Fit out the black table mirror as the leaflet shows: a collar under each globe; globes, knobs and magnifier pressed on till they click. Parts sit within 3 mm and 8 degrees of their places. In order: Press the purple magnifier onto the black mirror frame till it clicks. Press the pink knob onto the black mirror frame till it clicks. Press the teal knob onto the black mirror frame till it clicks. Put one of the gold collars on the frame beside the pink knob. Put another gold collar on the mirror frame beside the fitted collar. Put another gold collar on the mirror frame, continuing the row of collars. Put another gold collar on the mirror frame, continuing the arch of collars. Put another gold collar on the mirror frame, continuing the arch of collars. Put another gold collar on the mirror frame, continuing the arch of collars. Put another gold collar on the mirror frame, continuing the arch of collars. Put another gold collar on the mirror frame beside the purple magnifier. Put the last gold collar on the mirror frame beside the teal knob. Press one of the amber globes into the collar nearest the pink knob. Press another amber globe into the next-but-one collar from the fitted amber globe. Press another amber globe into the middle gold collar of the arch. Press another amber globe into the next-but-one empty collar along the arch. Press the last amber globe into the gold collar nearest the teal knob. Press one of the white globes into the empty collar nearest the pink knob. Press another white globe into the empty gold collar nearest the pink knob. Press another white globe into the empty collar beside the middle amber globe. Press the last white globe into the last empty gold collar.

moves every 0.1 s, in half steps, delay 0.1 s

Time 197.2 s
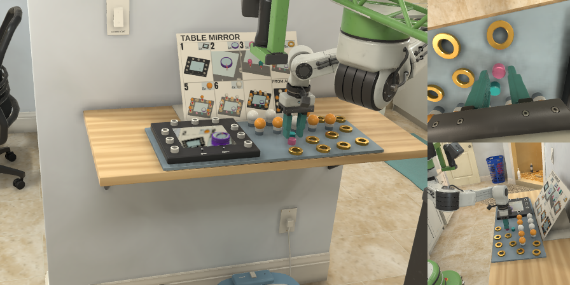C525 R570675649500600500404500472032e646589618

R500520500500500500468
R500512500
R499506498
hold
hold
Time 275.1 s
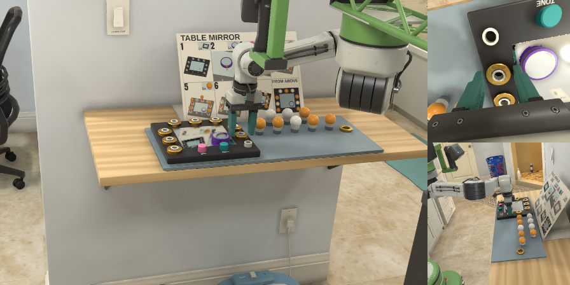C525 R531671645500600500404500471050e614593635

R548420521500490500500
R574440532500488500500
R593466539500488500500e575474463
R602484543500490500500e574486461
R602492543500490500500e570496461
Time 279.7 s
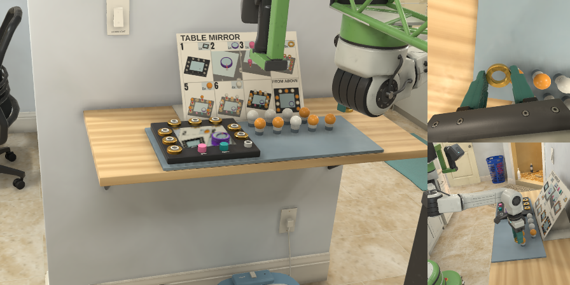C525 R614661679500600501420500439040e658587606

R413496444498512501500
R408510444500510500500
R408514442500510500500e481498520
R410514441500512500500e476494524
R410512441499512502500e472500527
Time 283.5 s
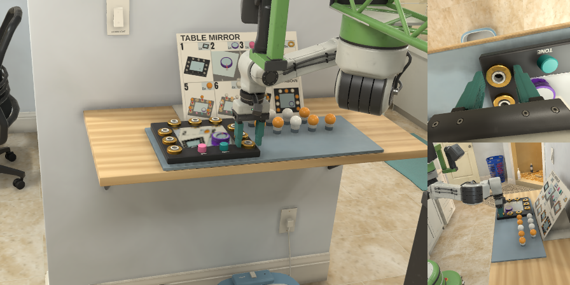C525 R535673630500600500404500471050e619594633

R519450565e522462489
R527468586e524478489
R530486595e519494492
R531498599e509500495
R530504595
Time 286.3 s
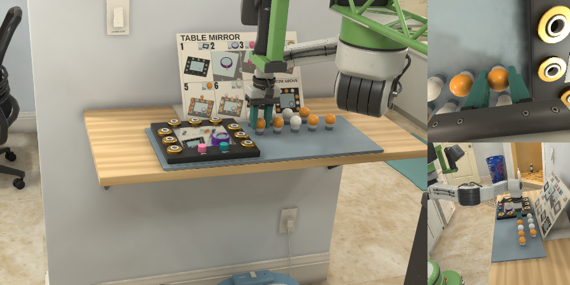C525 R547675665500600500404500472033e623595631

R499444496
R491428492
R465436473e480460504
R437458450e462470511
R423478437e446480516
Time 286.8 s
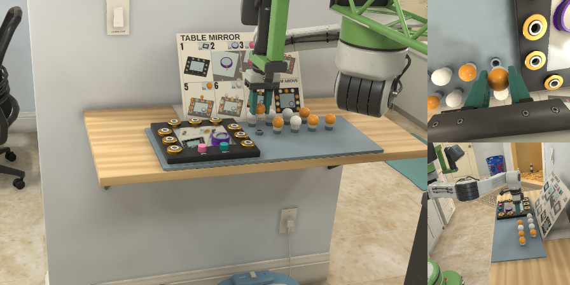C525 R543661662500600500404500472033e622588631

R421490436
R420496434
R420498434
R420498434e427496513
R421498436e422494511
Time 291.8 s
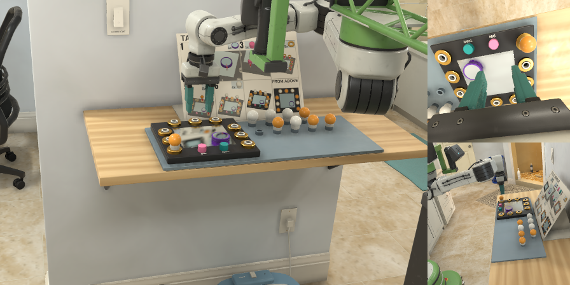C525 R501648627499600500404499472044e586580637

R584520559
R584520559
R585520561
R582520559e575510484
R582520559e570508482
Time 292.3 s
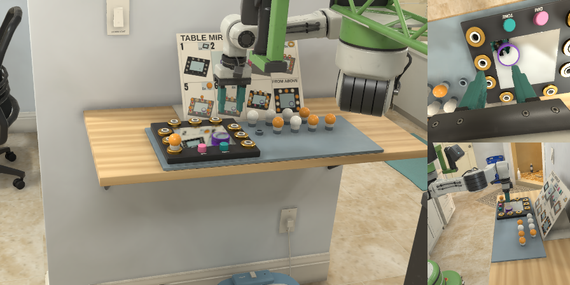C525 R524654643500600500404499472044e609584635

R584520559e563506479
R584520559
R584520559
R582522559
R580524558e542512481
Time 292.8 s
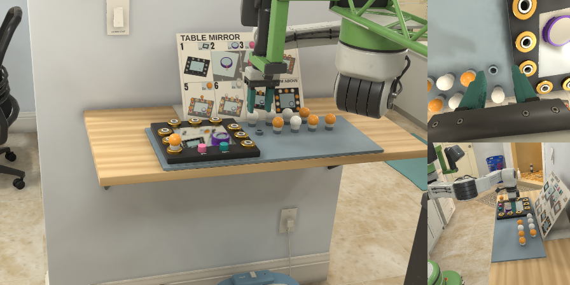C525 R546659658500600499404499472044e626587629

R566526545
R547526532
R522518517
R508510506
hold
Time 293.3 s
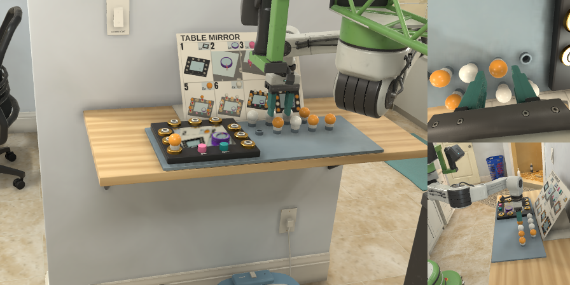C525 R561666669500600499404500472044e634591626

hold
hold
R498518499
R498538499
R500542500
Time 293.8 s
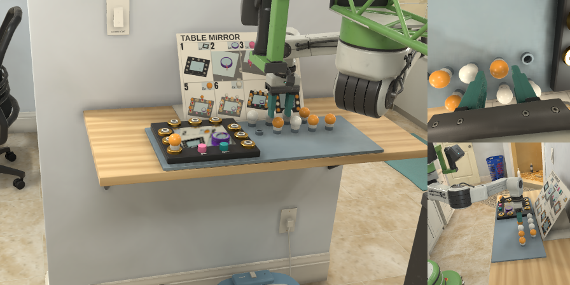C525 R561668669500600500404500472044e634592626

R502532499500500500460
R500518500502500499460
R500508500502500499460
hold
hold
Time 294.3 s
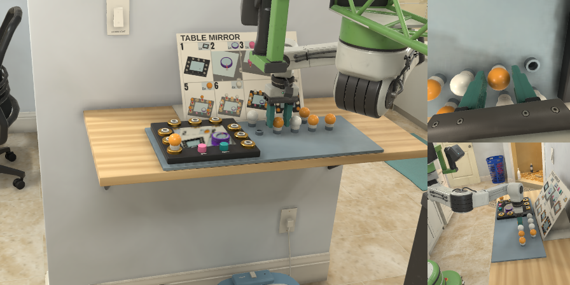C525 R561675669500600500404500472044e633597626

R499498498500500500461
hold
hold
R500500500
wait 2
R500484500e498484501
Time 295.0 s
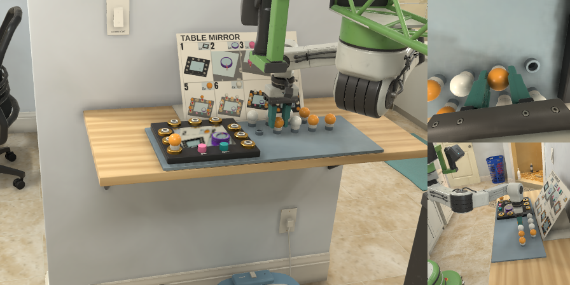C525 R561675669500600500404500472033e634597626

R500466500e498474501
R496436499e499460498
R484418494e492454500
R449430484e470460511
R415456475e443474525
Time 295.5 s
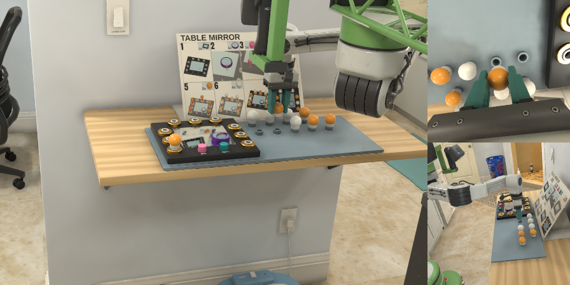C525 R558661668500600501404500472033e633590626

R397482470e428490532
R395494470e422500531
R395502469e419504528
R395506469e414506525
R395508469e413510522
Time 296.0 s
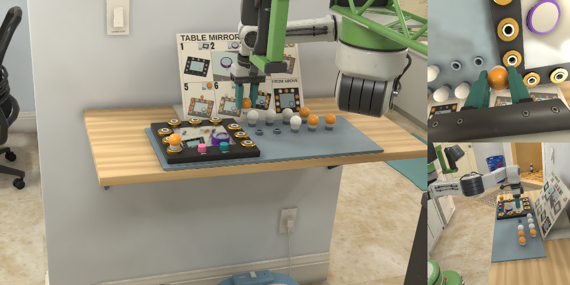C525 R531658660501600500404501472033e614587634

R393508469e407510517
R395508469e408514513
R395506469e404512507
R395508469e404510501
R395510469e403514495
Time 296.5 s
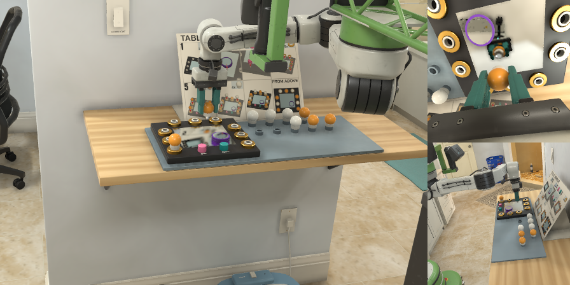C525 R503660652501600500404501472033e589589638

R395510469e401516490
R397512470e399514484
R417516474e418512483
R441518482
R468514491
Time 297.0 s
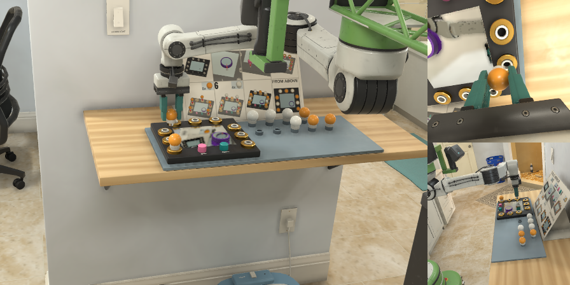C525 R478664645501600500404501472033e563593635

R489510497
hold
hold
hold
R502506499
R502516499
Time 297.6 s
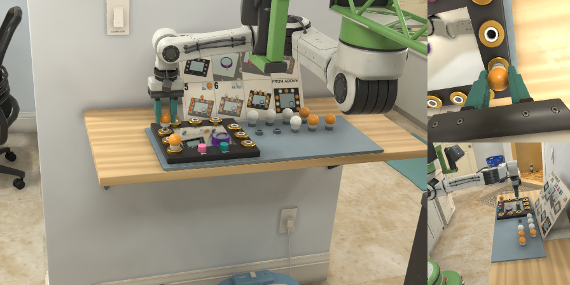C525 R475666644500600500404500472033e559595634

R500520500
R500520500
R500520500
R500520500
R500522500
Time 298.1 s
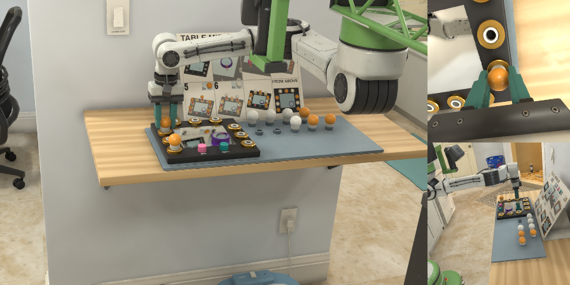C525 R475669644500600501404500472033e559597634

hold
R500522500
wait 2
R500510500
R500498500
R500496500
hold
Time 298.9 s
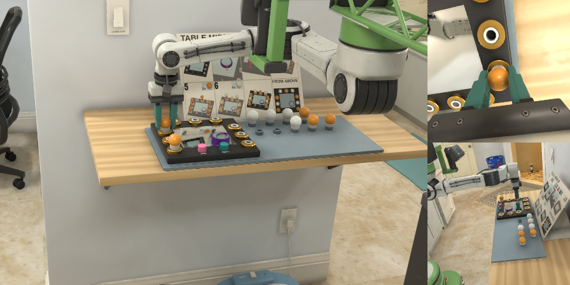C525 R475669644500600500404500472033e559598634

hold
R500496500498500501511
hold
hold
hold
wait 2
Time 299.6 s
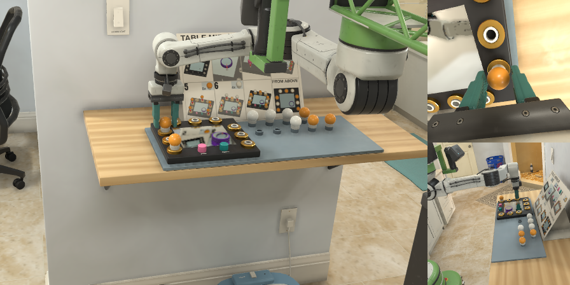C525 R475669644500600500404500472044e559598634

hold
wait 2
R499474498e502480499
R502446499e502462499
R509420503e511452501
R523412508e526448503
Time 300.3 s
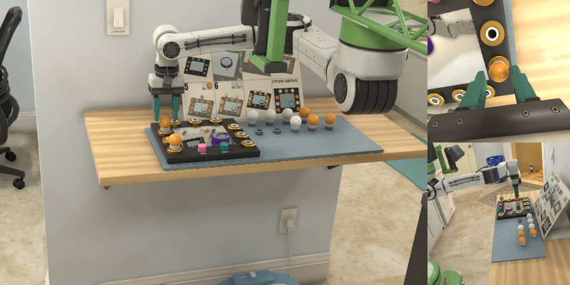C525 R475662644500600500404500472044e560594634

R552424514
R577448521
R594474529
R600494529e597492511
R603508530e598496507
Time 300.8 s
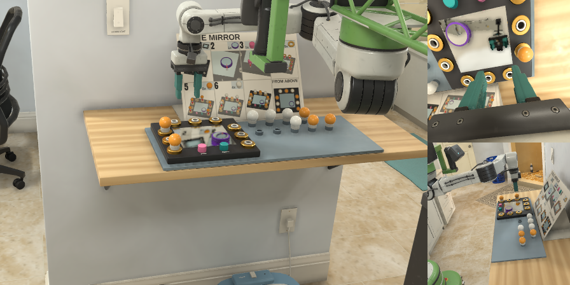C525 R493647650500600500404500472044e576584637

R603514530e594498501
R600516529e591502496
R600516529e589506492
R601516531e588508489
R601516531e587504483
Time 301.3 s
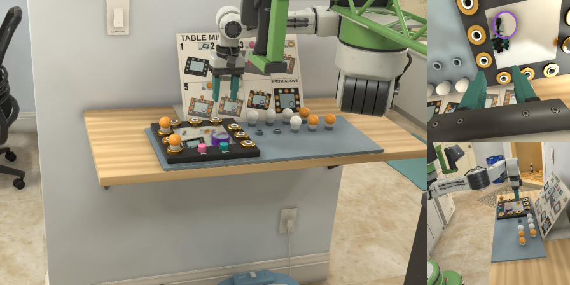C525 R520651657500600500404500472044e601584636

R600518529
R602516528
R602516528
R600516529e574504470
R600516529e566504470
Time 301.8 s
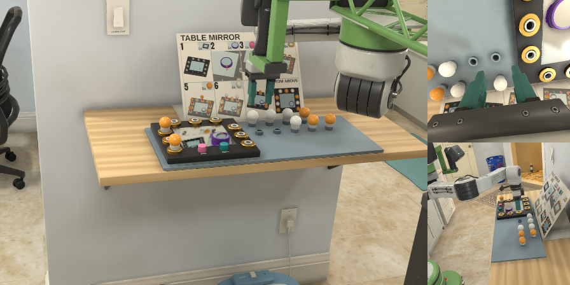C525 R547656665500600500404500472044e623587630

R600516529e565504466
R601518531
R601516531
R600518529
R596520528e545508468
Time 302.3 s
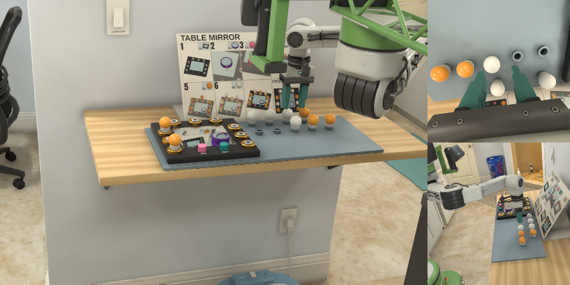C525 R574660673500600500404500472044e640589622

R578522523
R556522515
R529518508
R509510503
R500504500
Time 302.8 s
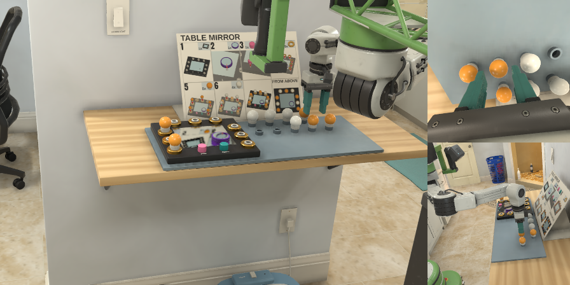C525 R590666677500600499404500472044e648593616

hold
hold
R500520500
R500538500
R500542500
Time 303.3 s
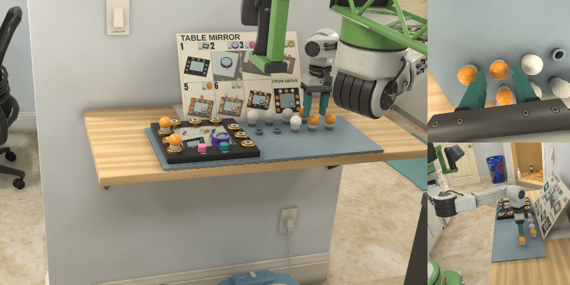C525 R590669677500600499404500472044e648594616

R500532500502500499460
R500518500502500499460e500504500
R499508498500500500460
hold
hold
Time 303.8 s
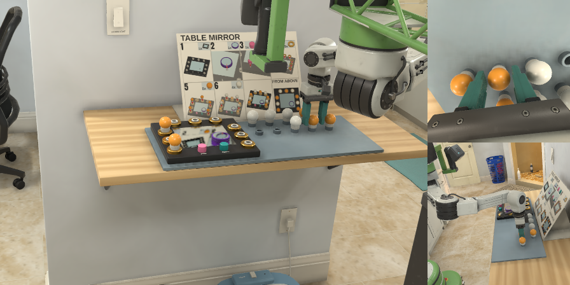C525 R590675677500600500404500472044e648598617

hold
hold
R500498500500500500460
hold
hold
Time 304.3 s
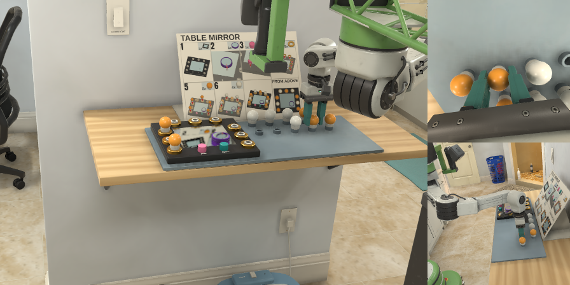C525 R590675677500600500404500472033e648598617

R500500500
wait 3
R500486500
R500468500
R498442499
R489424499e498454499
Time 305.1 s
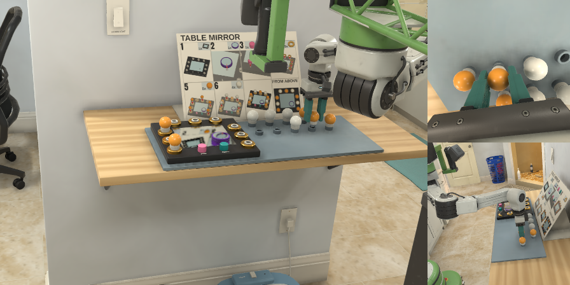C525 R590671677500600500404500472033e648596616

R459430495e481458512
R424450491e462468526
R402474487e448484536
R399488488e441498540
R397500489e439504539
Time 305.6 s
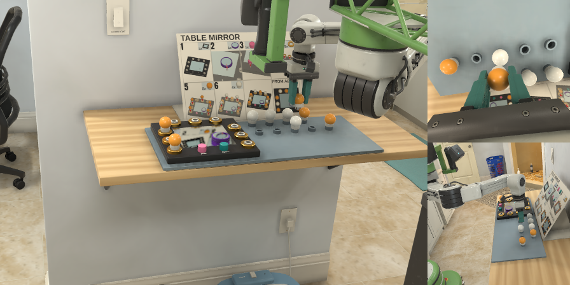C525 R573657676500600500404500472033e641588621

R396506487e432504539
R396508487e431504535
R396508487e425510535
R397506489e424512531
R396506487e419510528
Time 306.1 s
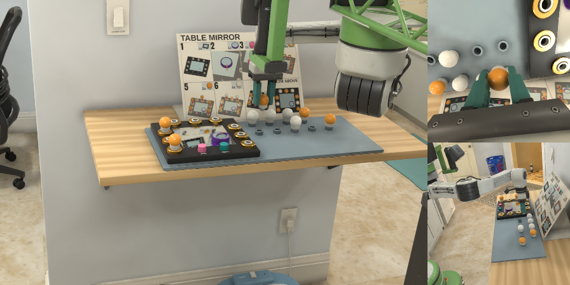C525 R545659672501600500404500472033e622589631

R399506488e417504522
R399508488e414504519
R396506487
R396506487
R398512486
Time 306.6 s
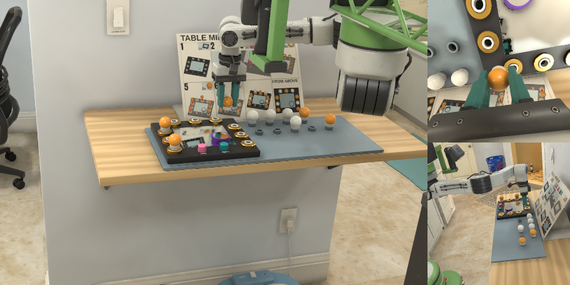C525 R518661669501600500404500472033e599591637

R401512490e408510500
R418514491
R443516492
R472514496
R491510498
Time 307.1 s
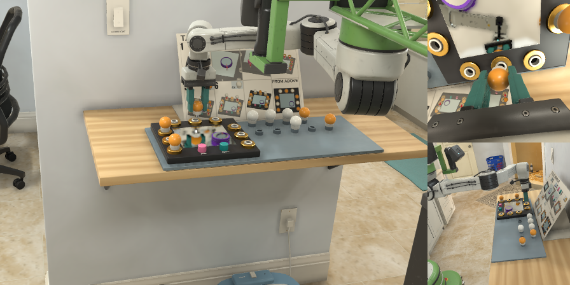C525 R497665667501600500404500472033e577595638

R500504500
hold
hold
R502506499
R502516499
R500520500
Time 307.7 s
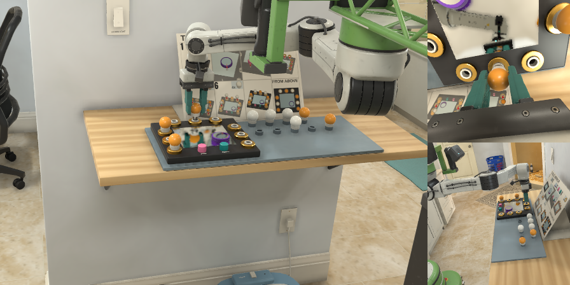C525 R496666667500600500404500472033e576596638

R500520500
R499518498
R500520500
R500522500
R500522500
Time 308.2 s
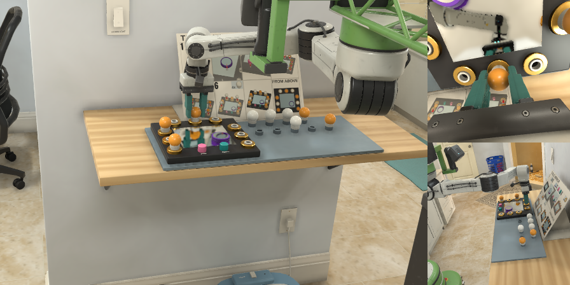C525 R496669667500600500404500472033e576599638

hold
hold
R500510500
R500498500e502494501
R500496500
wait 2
